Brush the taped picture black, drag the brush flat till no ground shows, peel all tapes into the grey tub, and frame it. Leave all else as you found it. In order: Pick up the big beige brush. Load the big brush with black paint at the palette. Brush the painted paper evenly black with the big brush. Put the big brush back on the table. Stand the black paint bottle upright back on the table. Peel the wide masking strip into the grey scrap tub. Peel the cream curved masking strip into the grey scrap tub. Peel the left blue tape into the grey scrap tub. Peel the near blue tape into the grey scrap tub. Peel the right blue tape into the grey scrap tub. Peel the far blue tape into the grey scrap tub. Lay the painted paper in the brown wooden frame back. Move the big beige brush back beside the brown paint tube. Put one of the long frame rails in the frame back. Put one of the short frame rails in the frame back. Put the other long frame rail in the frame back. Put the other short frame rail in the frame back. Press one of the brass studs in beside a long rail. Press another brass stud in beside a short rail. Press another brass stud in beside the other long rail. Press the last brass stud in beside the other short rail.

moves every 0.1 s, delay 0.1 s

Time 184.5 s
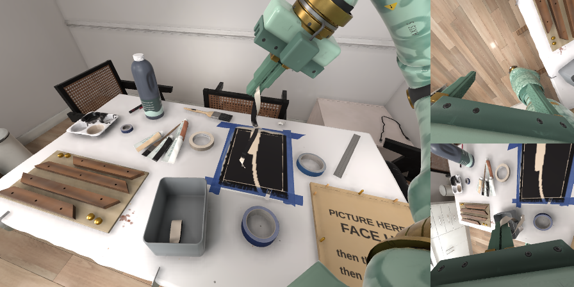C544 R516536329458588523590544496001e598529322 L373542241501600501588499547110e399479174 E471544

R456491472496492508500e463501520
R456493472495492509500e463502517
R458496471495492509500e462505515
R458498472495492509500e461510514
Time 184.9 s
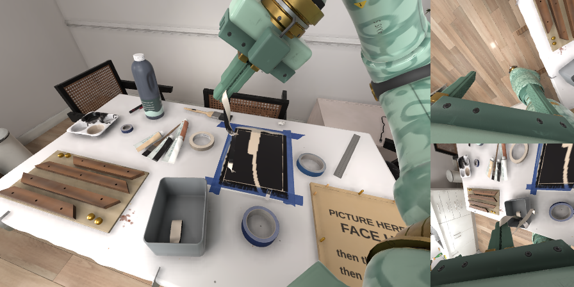C544 R498532318446583512584554503001e584529330 L373542241501600501588499547110e399479174 E471544

R462499475495493508500e464510510
R468499479497494506500e468507507
R475499482498496504500e472504505
R480500486499499502500
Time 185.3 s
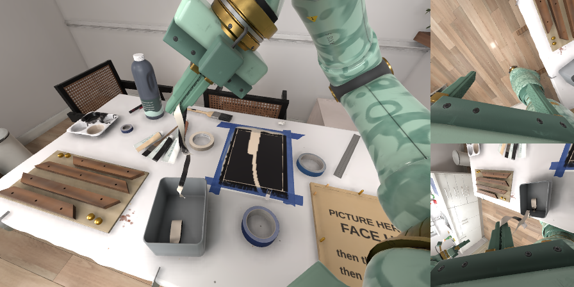C544 R480532306436577500577563508001e564532335 L373542241501600501588499547110e399479174 E471544

R489500493
R497500497
hold
hold
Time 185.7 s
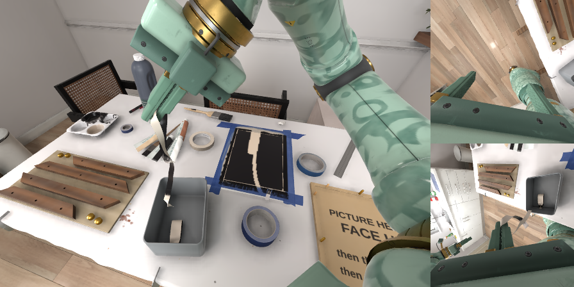C544 R476532304436577500576564508001e561531335 L373542241501600501588499547110e399479174 E471544

hold
hold
hold
hold
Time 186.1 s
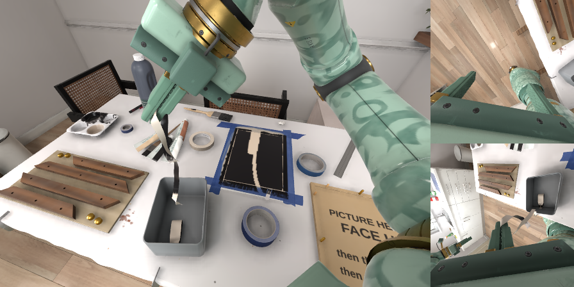C544 R476532304436576500576564508001e561531335 L373542241501600501588499547110e399479174 E471544

hold
hold
hold
hold
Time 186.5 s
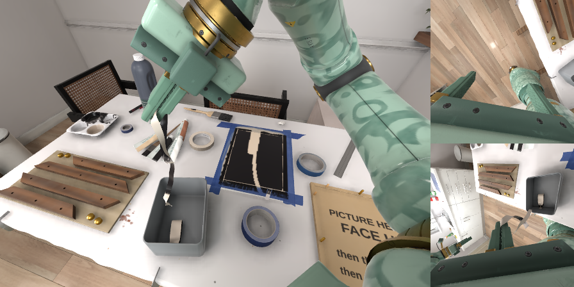C544 R476532304436576500576564508001e561531335 L373542241501600501588499547110e399479174 E471544

hold
hold
hold
hold
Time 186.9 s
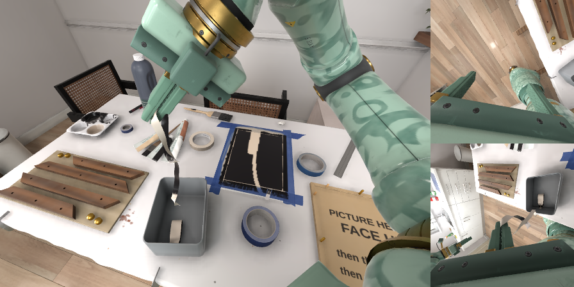C544 R476532304436576500576564508001e561531335 L373542241501600501588499547110e399479174 E471544

hold
hold
hold
hold
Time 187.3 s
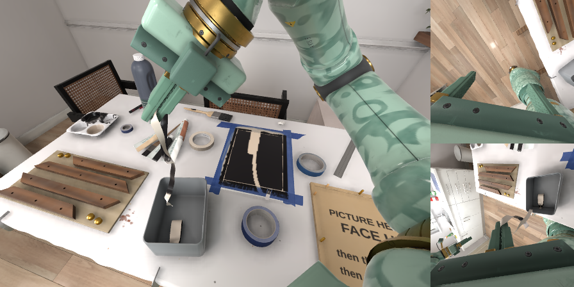C544 R476532304436576500576564508001e561531335 L373542241501600501588499547110e399479174 E471544

hold
hold
hold
hold
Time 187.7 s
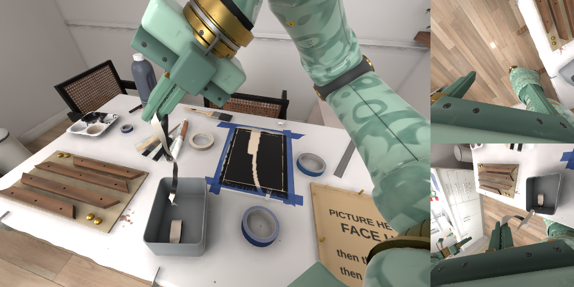C544 R476532304436576500576564508001e561531335 L373542241501600501588499547110e399479174 E471544

hold
hold
hold
hold
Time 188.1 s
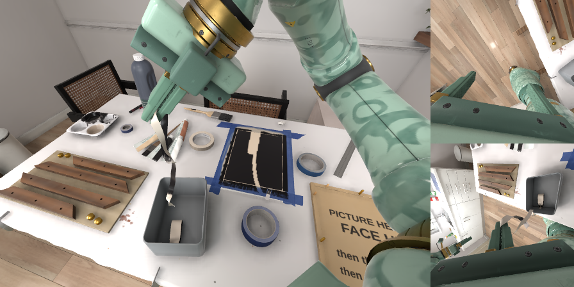C544 R476532304436576500576564508001e561531335 L373542241501600501588499547110e399479174 E471544

hold
hold
hold
hold
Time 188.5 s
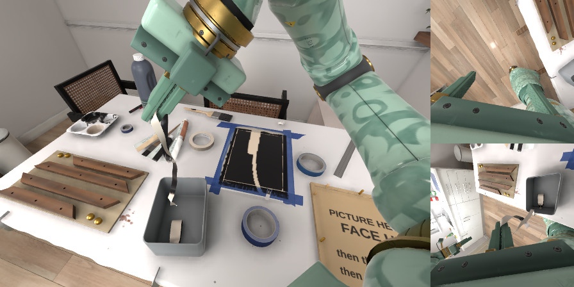C544 R476532304436576500576564508001e561531335 L373542241501600501588499547110e399479174 E471544

R500523500500500498500
R500546500500500495500e502529500
R500554501500500494500e501535498
R500554501500501493500e501533497
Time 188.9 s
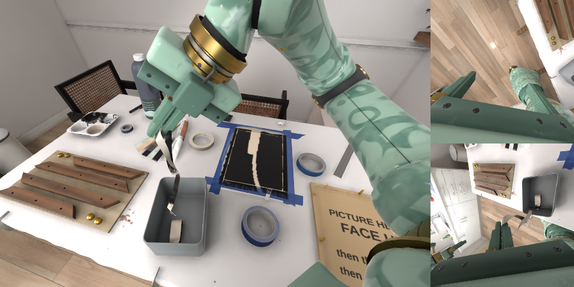C544 R476542304438579500579561508001e562538335 L373542241501600501588499547110e399479174 E471544

R500553499500501491500e499528497
R500552499500501489500e494523497
R500545500500502486500e488512499
R500539500499503483500e482501501
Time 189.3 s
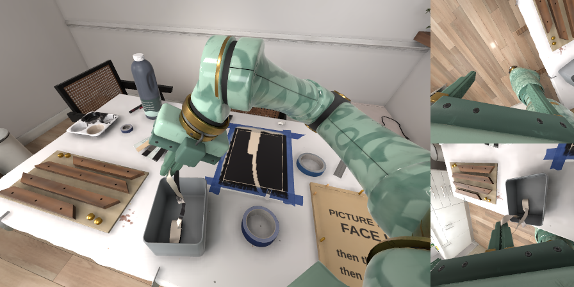C544 R476566304450586500586550506001e560551334 L373542241501600501588499547110e399479174 E471544

R500533500499503482500e478494501
R501531500500502482500e477494501
R501536500500502483500e478502499
R501544500500503485500e482514496
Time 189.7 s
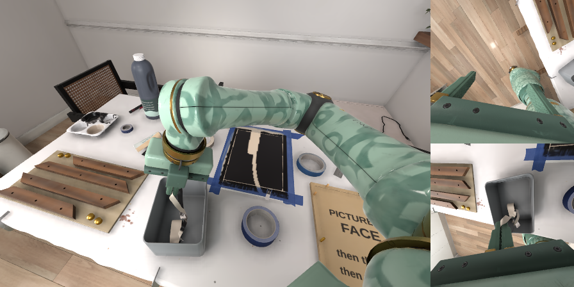C544 R476583304474597500597526503001e552550334 L373542241501600501588499547110e399479174 E471544

R500549500500502491500e492528492
R500547500500501497539
R501529499500500500500
R501509499
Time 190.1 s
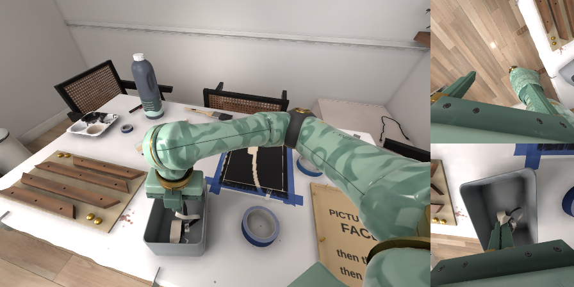C544 R476605304490599500599510500016e548562330 L373542241501600501588499547110e399479174 E471544

hold
R500499500
hold
R500495500
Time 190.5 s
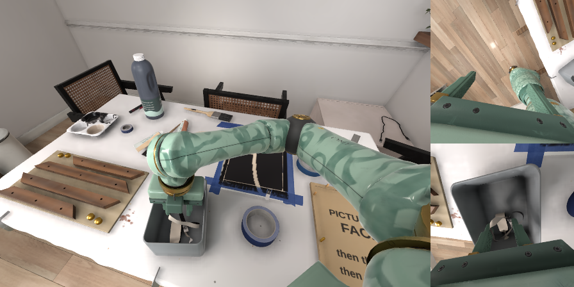C544 R476606304489599500599511500040e548563330 L373542241501600501588499547110e399479174 E471544

R500470500
R500439499e491452513
R500401500e488419512
R501374499e492396504
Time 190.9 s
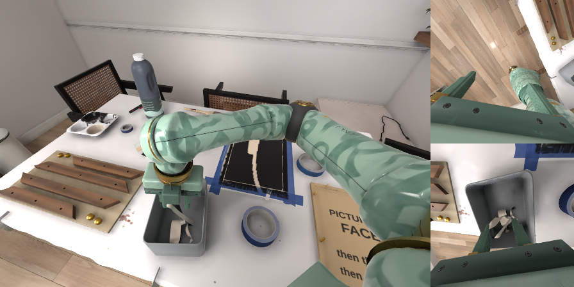C544 R476592304488599501599512500040e546552333 L373542241501600501588499547110e399479174 E471544

R502406496e496423496
R501462496
R500494500
hold
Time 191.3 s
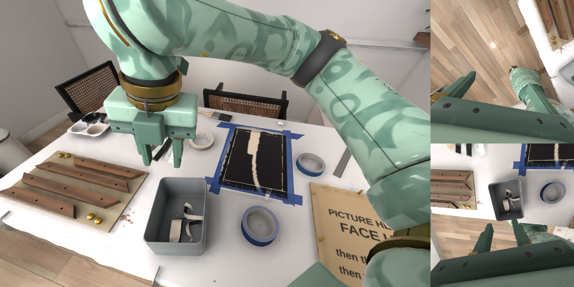C544 R476556304488599501599512500040e544522335 L372542241501600501588499547110e399479175 E471544

hold
hold
hold
hold
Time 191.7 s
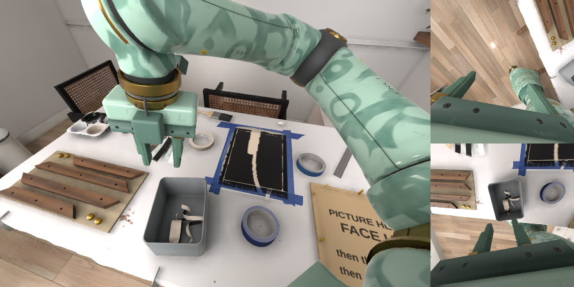C544 R476556304489599501599511500040e544522334 L373542241501600501588499547110e399479174 E471544

R508517515496499503500e523513504
R517534530492498505503e544529506
R523541535492502504500
R523543533496507501500
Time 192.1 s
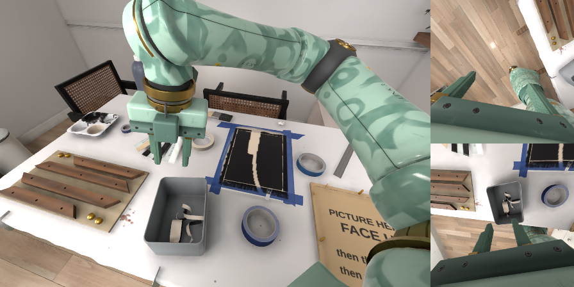C544 R479564310485599494599515500043e554528336 L373542241501600501588499547110e399479174 E471544

R522547526498511497500
R521550519499513494504
R521553515499511493500e515528495
R520554513498508493500e512530494
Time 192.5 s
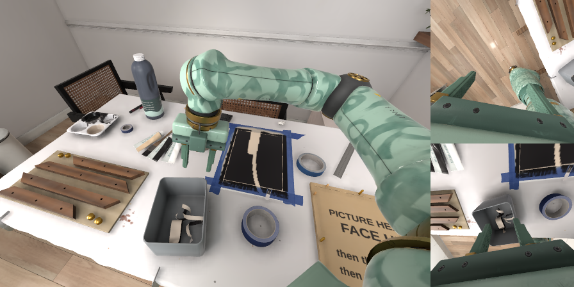C544 R489585322487599491598511485047e567542334 L373542241501600501588499547110e399479174 E471544

R519554513497507494500e511528492
R516549511496505495500e509524492
R513537506
R499501503500500500500 L500500503
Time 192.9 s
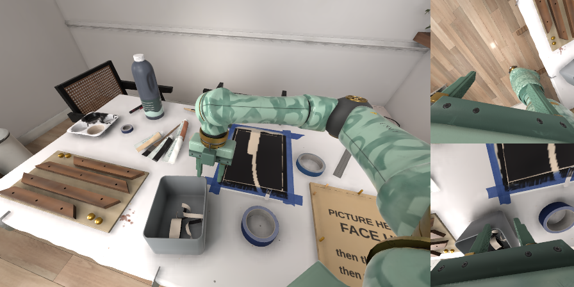C544 R496602328492599488597505475048e572552333 L372542241500600501588499547110e399479175 E471544

R500501503
hold
hold
hold
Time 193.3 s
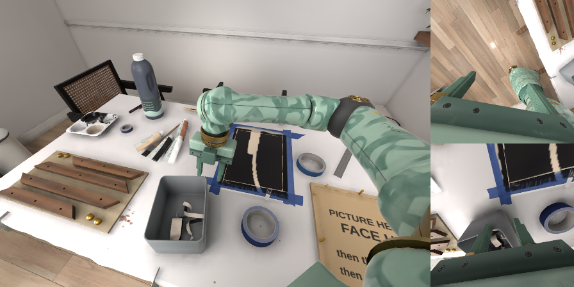C544 R495601328490599488596506474048e573551332 L373542241501600501588499547110e399479174 E471544

R500501499
R501500499
R500499499
R500499499
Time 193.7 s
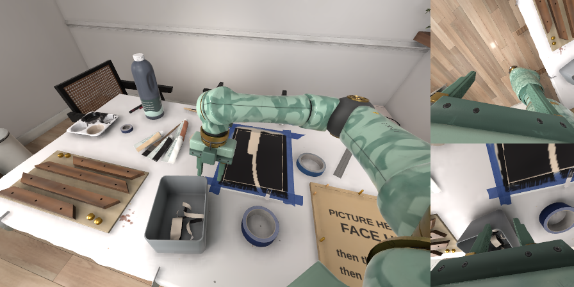C544 R496601328491599488597506474047e573551332 L373542241501600501588499547110e399479174 E471544

R501498500
R504497505502500497500
R507499509505500495500
R508507508507501493500
